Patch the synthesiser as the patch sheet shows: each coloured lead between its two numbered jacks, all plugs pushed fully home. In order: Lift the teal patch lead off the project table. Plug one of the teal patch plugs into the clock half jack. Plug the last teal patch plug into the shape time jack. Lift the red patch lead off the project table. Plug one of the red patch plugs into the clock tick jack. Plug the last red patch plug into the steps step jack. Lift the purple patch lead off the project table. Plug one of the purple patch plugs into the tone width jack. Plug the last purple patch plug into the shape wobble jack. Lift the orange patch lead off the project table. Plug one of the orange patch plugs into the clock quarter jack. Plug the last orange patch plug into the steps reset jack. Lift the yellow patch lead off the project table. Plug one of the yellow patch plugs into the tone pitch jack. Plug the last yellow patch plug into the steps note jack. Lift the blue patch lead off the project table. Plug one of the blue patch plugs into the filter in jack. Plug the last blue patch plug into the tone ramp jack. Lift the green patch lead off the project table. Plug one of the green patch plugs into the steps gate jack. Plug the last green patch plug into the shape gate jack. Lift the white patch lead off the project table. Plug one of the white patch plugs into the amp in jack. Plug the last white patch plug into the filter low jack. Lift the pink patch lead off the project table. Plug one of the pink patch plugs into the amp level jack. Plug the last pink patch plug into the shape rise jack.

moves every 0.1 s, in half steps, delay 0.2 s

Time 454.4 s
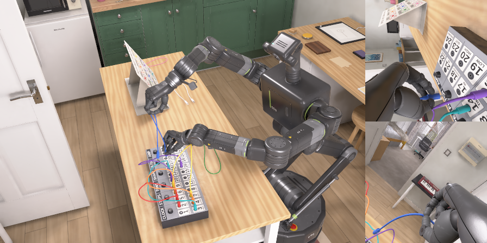C539 R456711520471594484417467455000t517540607i519551608m507545563r490543556l478542551e518692611 L463771531432572484524501403004t515465624i524446625m506446626r490457556l478458551e571734485

L502514501
R502504501
hold
hold
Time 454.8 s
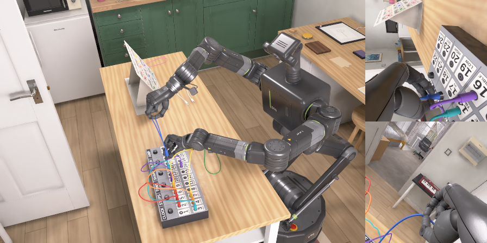C539 R456715520470594484418466455000t517540607i519551608m507545563r490543556l478542551e516693613 L463776531432572484524501403004t515465624i524446625m506446626r490457556l478458551e571738485

hold
hold
hold
hold
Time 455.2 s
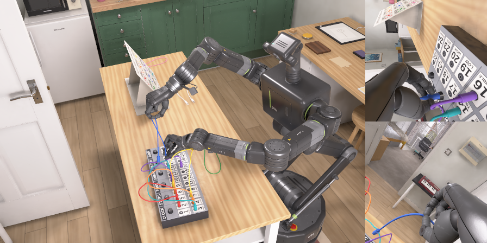C539 R456715520470594484417466455000t517540607i519551608m507545563r490543556l478542551e516694613 L463776531432572484524501403004t515465624i524446625m506446626r490457556l478458551e571738485

hold
hold
hold
hold
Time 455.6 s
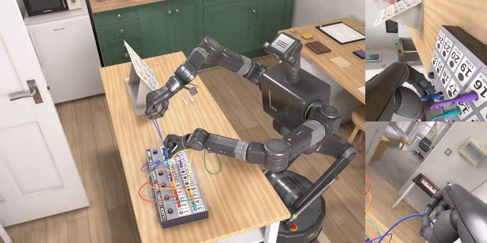C539 R456715520470594484417466455000t517540607i519551608m507545563r490543556l478542551e516694613 L463776531432572484524501403004t515465624i524446625m506446626r490457556l478458551e571737485

hold
hold
hold
hold
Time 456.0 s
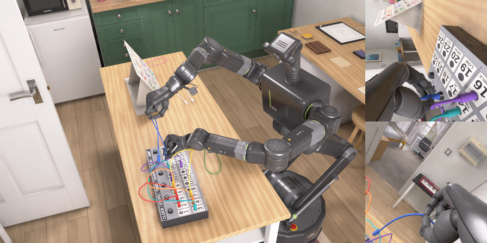C539 R456715520470594484417466455000t517540607i519551608m507545563r490543556l478542551e516694613 L463776531432572484524501403004t515465624i524446625m506446626r490457556l478458551e571737485

hold
hold
R504506502 L503502499504500500500
R504510500 L503506499506500501500
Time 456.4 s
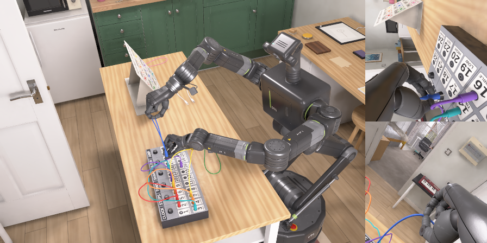C539 R456715520470594484417466455000t517540607i519551608m507545563r490543556l478542551e516694613 L463776531432572484524501403004t515465624i524446625m506446626r490457556l478458551e571737485

R503514499 L504508497508500502500e503508495
R503514499e503500495 L505508498508500502500e503508495
R503512499 L504508497506500501500
R504510500 L503508499504500500500
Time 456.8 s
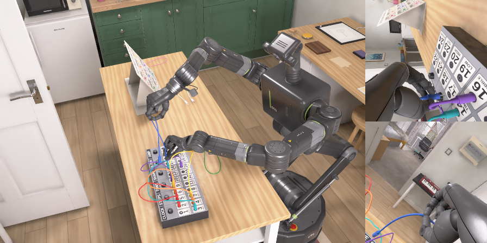C539 R456717520470594484417466455000t517540607i519551608m507545563r490543556l478542551e516694613 L464777531432572487524506403004t515465624i524446625m506446626r490457556l478458551e572739484

R504512502 L503510499
R504514502 L503512499
R502512501 L502512501
R502512501 L502512501
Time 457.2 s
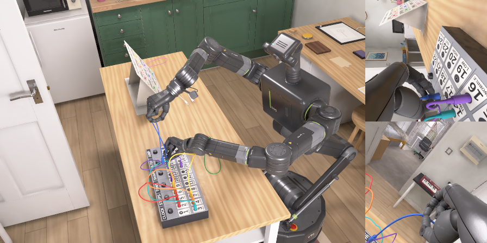C539 R456719520470594484418466455000t517540607i519551608m507545563r490543556l478542551e516694614 L464778530431572489524508403004t515465624i524446625m506446626r490457556l478458551e572741483

R502512501 L504512502
R504512500 L504514500
hold
R502504501 L503510499500500500500
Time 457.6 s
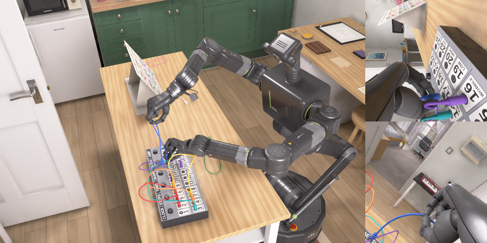C539 R456722520470594484417466455000t517540607i519551608m507545563r490543556l478542551e515695614 L464780531431572489524508403004t514465624i524446625m506445626r490457556l478458551e572742483

hold
hold
hold
R503502499
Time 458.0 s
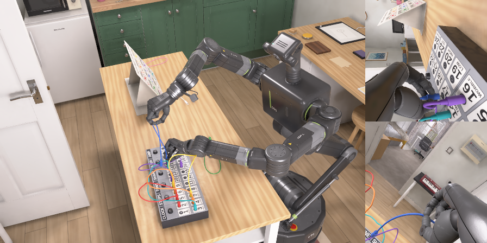C539 R456722520470594484417466455000t517540607i519551608m507545563r490543556l478542551e515695614 L464780531431572489524508403004t514465624i524446625m506445626r490457556l478458551e572743483

R503504499 L502506501
R503506499
R504506502 L503508499
L503510499
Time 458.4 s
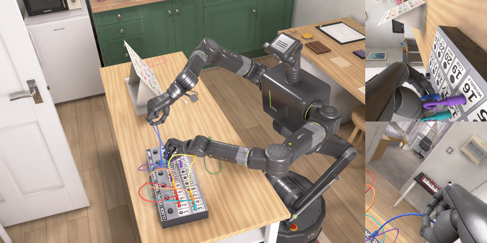C539 R456723519470594484418466455000t517540607i519551608m507545563r490543556l478542551e515695614 L464780531431572489524508403004t514465624i524446625m506445626r490457556l478458551e572743483

R502504501
L502512501
hold
hold
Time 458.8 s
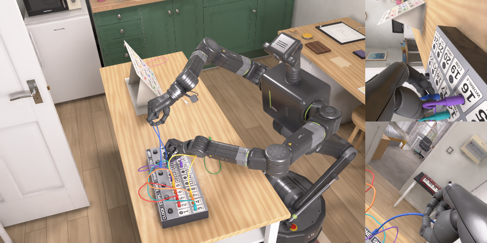C539 R457724520470594484417466455000t517540607i519551608m507545563r490543556l478542551e514695614 L464781530431572489524508403004t514465624i524446625m506445626r490457556l478458551e572743483

hold
hold
L503504499
L503502499t502490497i498503498m500504497r500501502l500501501
L503500499t501497499i500497500m500498499r500501504l501502505
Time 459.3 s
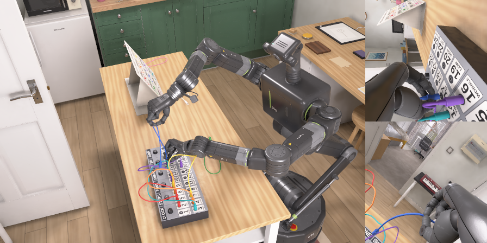C539 R456724519470594484417466455000t517540607i519551608m507545563r490543556l478542551e514695614 L464781531431572489524508403004t514465624i524446625m506445626r490457556l478458551e572743483

L502496501498500495500t501502500i500493500m500494500r500502508l501502508
L499488502493500483500t501503500i500493500m500494500r500501505
L495482504490502476500t501504501i500494500m500494500
L498486504492502482500i500498500m500497500r500500502l500500502
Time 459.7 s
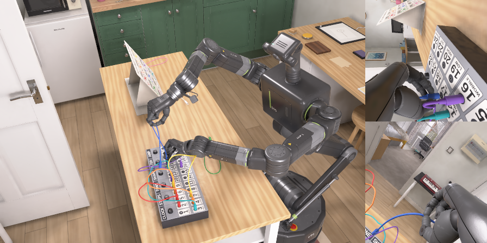C539 R456724519470594484417466455000t517540607i519551608m507545563r490543556l478542551e514695614 L464781530432573489524508403007t515465624i524443625m507442625r490459560l479460555e572743484

Lt500501500m500499500
L503500499m500501500r500500502
Lr500500502
L502500501
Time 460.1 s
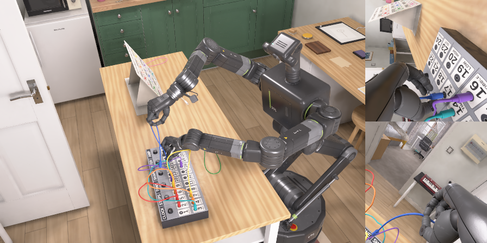C539 R456724520470594484417466455000t517540607i519551608m507545563r490543556l478542551e514695614 L463778531442580486523500403016t515468624i524438625m507437625r490460564l478461559e568738489

R504502502 Lt500499500m500501500
Lt500496500i500504500m500505500
L502500501
Lt500496500i500504500m500505500
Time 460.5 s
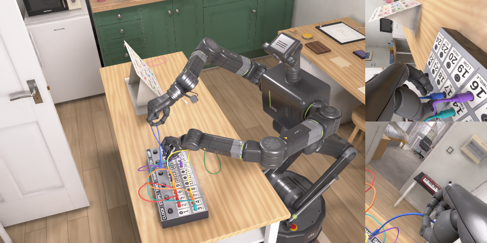C539 R457724520470594484417466455000t517540607i519551608m507545563r490543556l478542551e514695615 L463778531442580486523500403014t515468624i524438625m507439625r490460566l478461559e568738489

Lt500496500i500504500m500505500
Li500504500m500505500
L502500501t500498500i500505500m500505500
Lt500501500i499500500m500505500
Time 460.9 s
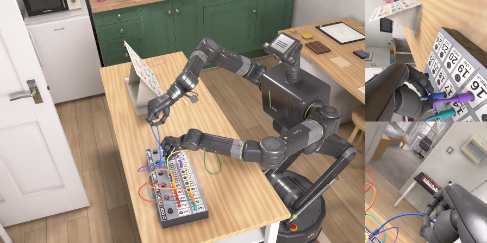C539 R457724520470594484417466455000t517540607i519551608m507545563r490543556l478542551e514695615 L463778531442580486523500403004t515463624i524443625m507445625r490460566l478461560e568738489

Lt500497499i499502499m500502499
Lt501488496i498506498m499505497r500500499l501500499
L503504499t502480493i498510497m499508495r500500497l501500497
L503506499t501483494i498508497m499507496
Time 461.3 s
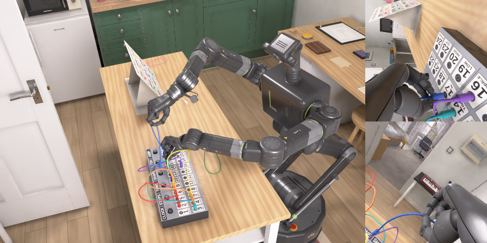C539 R456724520470594484417466455000t517540607i519551608m507545563r490543556l478542551e514695615 L463778531442580486523500403003t515464625i524445625m507449626r490460566l478461559e568738489

L502508496r500500497
L502512496t502482493i498509496m499507496r500500497l501500498
L503518495500498500500t502480492i498510496m499508495l501500498
L502524496t503479492i498511496m499509495r500500497l500500498
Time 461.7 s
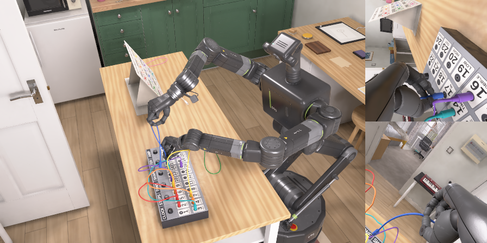C539 R457724520470594484417466455000t517540607i519551608m507545563r490543556l478542551e514695615 L463778530441580486523500403000t515462624i523445625m506449625r490460562l479461557e568739489

L502528496r500499497l500500498
L501532498l500500498
L502536496r500499497l500499498
L499534497
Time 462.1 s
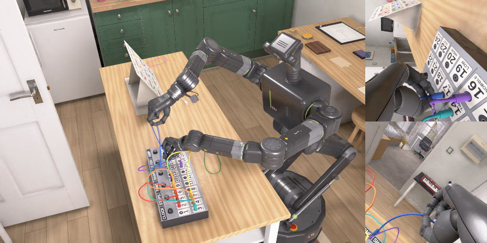C539 R457724520470594484418466455000t517540607i519551608m507545563r490543556l478542551e514695614 L463780530441579486524501403000t513461624i524445625m505450624r490459559l479461554e568740489

L501532498e498506504
Lr500499499l500499499e498504504
hold
L499530497
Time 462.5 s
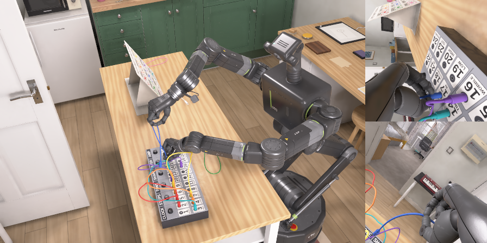C539 R457724520470594484418466455000t517540607i519551608m507545563r490543556l478542551e514695614 L463781530440579486524501403000t512461624i524445625m505450624r490459557l478460552e568740489

Lr500499499l500499499
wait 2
L501518498t506485495i498507497m500503498r500500501l501501501
L501504498t505498499i499498499m501493500r500503503l501502505
L499500497t504510501i501490500m501485501r500502506
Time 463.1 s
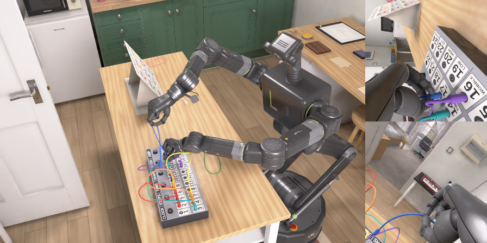C539 R457724520470594484418466455000t517540607i519551608m507545563r490543556l478542551e514696614 L463781530440579486524501403000t511461623i524445625m505451624r490457556l478458551e568740489

L501500498t504513501i501490500m501484501l501502507
L506496501t503514501i500491500m500487501r500500504l500501504
L512486504t501507500i499496500m500495500l500501504
L518476505t500502500i499499500m500499500r500500502
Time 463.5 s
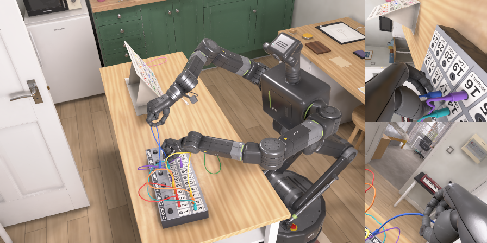C539 R456724519470594484417466455000t517540607i519551608m507545563r490543556l478542551e514695615 L463781530442580486524500403019t515470624i525436625m506436625r490460562l479461557e568739489

L521470502r500500502
L531454505t500499500r500500502e517462482
L541438508r500500502e524452477
L535448507e518462483
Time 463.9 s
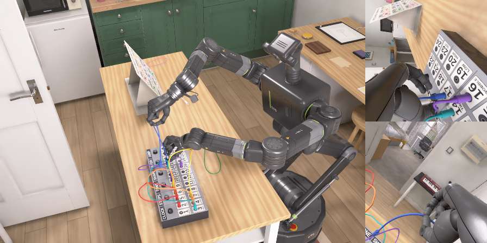C539 R457723520470594484418466455000t517540607i519551608m507545563r490543556l478542551e514695615 L465776530441580485524500403025t515474624i524433625m506433625r490460564l478461560e570736487

Le507486495
hold
hold
L502502501
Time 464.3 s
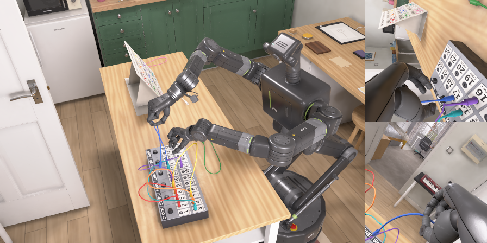C539 R457723520470594484418466455000t517540607i519551608m507545563r490543556l478542551e514695615 L471767532441580485524500403025t515473624i524433625m506433625r490460566l479461560e574729483

hold
hold
hold
L506502501
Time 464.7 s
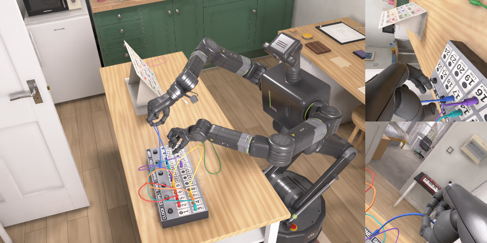C539 R456724519470594484417466455000t517540607i519551608m507545563r490543556l478542551e514695615 L471767532442580486524500403025t515473624i524433625m506433625r490460566l479461560e573729483

L510502503
L514502503
L516502504
L514500503
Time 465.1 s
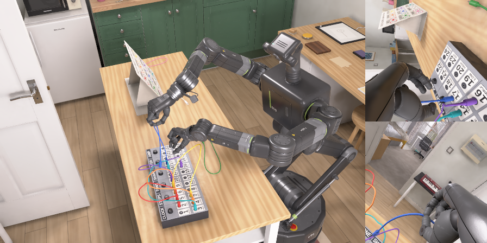C539 R457724520470594484417466455000t517540607i519551608m507545563r490543556l478542551e514695615 L472767532442580486524500403025t515473624i524433625m506433625r490460566l479461560e574729483

L512500502
L514500503
L514502503
L513502505
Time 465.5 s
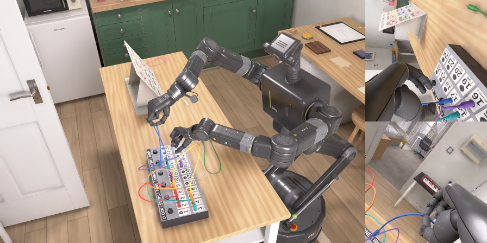C539 R457724520470594484417466455000t517540607i519551608m507545563r490543556l478542551e514695615 L474767532441580485524500403025t515473624i524433625m506433625r490460566l479461560e576728481

L514502503
L514500503
L514500503
L513502505
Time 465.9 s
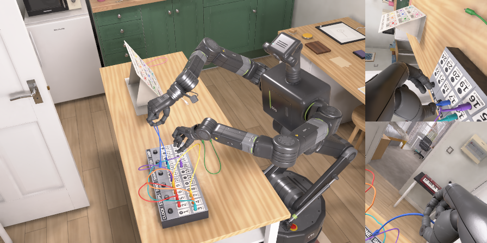C539 R457724520470594484417466455000t517540607i519551608m507545563r490543556l478542551e514695615 L477767533441580485524500403025t515473624i524433625m506433625r490460566l479461560e577727479

L513502505
L514502503
L514502503
L514500503e507492495
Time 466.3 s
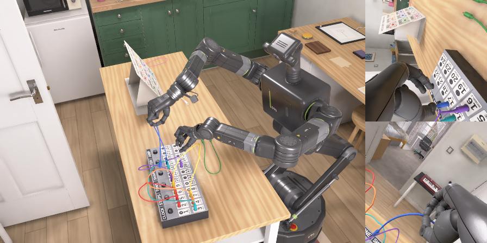C539 R457724519470594484417466455000t517540607i519551608m507545563r490543556l478542551e514695615 L479767534441580486524500403025t515473624i524433625m506433625r490460566l479461560e578727479

L514500503502502501500e507492495
L514500503e507494495
L514502503500500500500e507496495
L513502505
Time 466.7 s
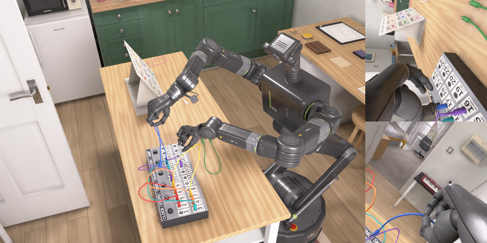C539 R457724519470594484417466455000t517540607i519551608m507545563r490543556l478542551e514695615 L482767534441580486524501403025t515473624i524433625m506433625r490460566l479461560e580725477

L512502504
L513500505
L514500503
L514500503
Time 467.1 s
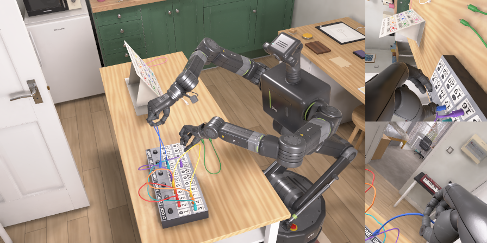C539 R457724519470594484417466455000t517540607i519551608m507545563r490543556l478542551e514695615 L484767535441580486524501403025t515473624i524433625m506433625r490460566l479461560e581725476

L514502503
L514502503
L514500503
L513500505
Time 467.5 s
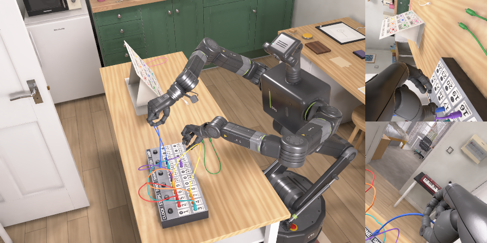C539 R457724519470594484418466455000t517540607i519551608m507545563r490543556l478542551e514695615 L487767536441580486524501403025t515473624i524433625m506433625r490460566l479461560e583724475

L513502505
L513502505
L514502503
L514502503
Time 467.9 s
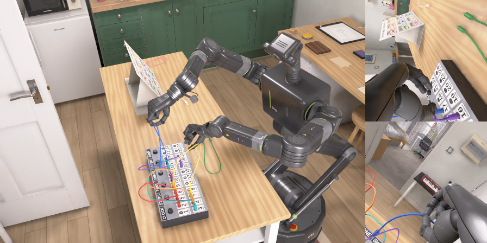C539 R457724519470594484417466455000t517540607i519551608m507545563r490543556l478542551e514695615 L489767536441580486524501403025t515473624i524433625m506433625r490460566l479461560e584723474

L514502503
L514500503
L513500505
L513500505
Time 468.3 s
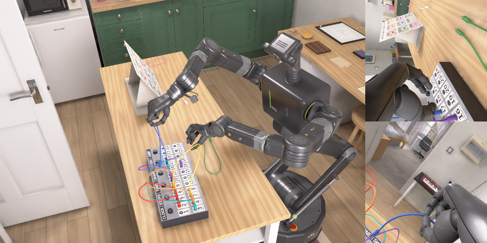C539 R457724519470594484417466455000t517540607i519551608m507545563r490543556l478542551e514695615 L492767537441580486524501403025t515473624i524433625m506433625r490460566l479461560e585722474

L513500505
L514502503e509490496
L514502503501500503500
L514502503
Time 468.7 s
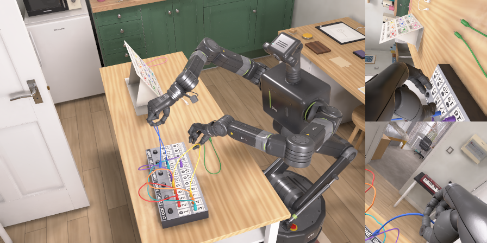C539 R457724519470594484417466455000t517540607i519551608m507545563r490543556l478542551e514695615 L494767538441580486524500403025t515473624i524433625m506433625r490460566l479461560e587721473

L513500505500500500500
L513500505
L513502505
L513502505
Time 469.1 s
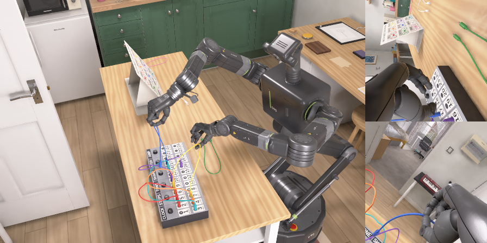C539 R457724519470594484417466455000t517540607i519551608m507545563r490543556l478542551e514695615 L497767538440579486524501403025t515473624i524433625m506433625r490460566l479461560e588720472

L514502503
L514500503
L514500503
L513502505
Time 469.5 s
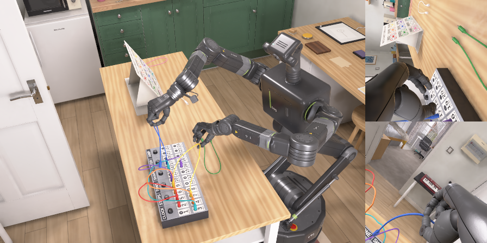C539 R457724519470594484417466455000t517540607i519551608m507545563r490543556l478542551e514695615 L499767539441579486524501403025t515473624i524433625m506433625r490460566l479461560e590719472

L513502505
L513502505
L514500503
L514502503
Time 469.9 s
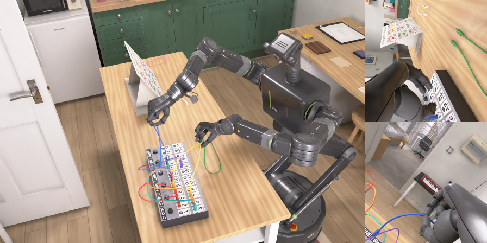C539 R457724519470594484417466455000t517540607i519551608m507545563r490543556l478542551e514695615 L501767539441579486524501403025t515473624i524433625m506433625r490460566l479461560e591718471

L512502504
L513502505
L513502505e508488498
L514502503
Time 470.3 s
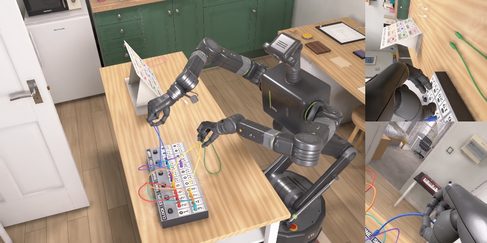C539 R457724519470594484417466455000t517540607i519551608m507545563r490543556l478542551e514695615 L504767540441579486524501403025t515473624i524433625m506433625r490460566l479461560e592718470

L514500503
L513500505
L513502505
L513502505
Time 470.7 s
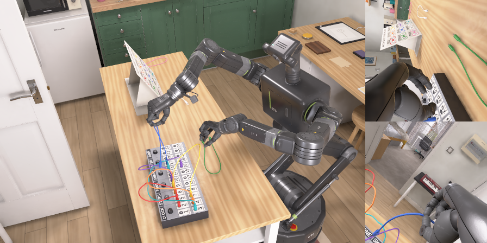C539 R457724519470594484418466455000t517540607i519551608m507545563r490543556l478542551e514696615 L507767540441579486524501403025t515473624i524433625m506433625r490460566l479461560e594716470

L513502505
L513500505
L514500503
L514502503
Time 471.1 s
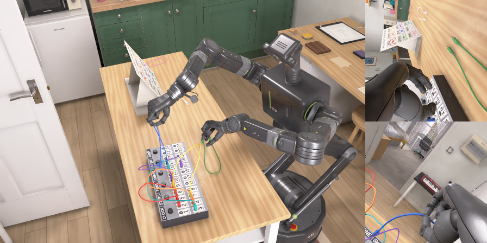C539 R457724519470594484417466455000t517540607i519551608m507545563r490543556l478542551e514696615 L509767541441579486524501403025t515473624i524433625m506433625r490460566l479461560e595716469

L513502505502500501500
L513502505
L513502505
L512502504
